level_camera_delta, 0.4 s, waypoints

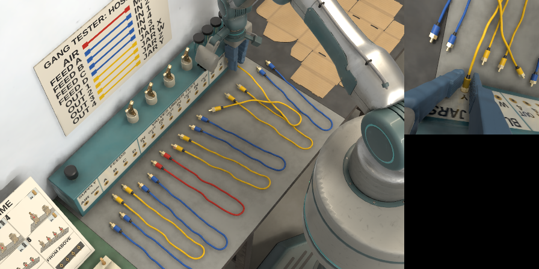R 56 1446 1086, 0 100 -10, -64 -7 -76, 16. Camera 1502, -3 87 50, 100 3 0

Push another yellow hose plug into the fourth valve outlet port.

R502498498500500500499
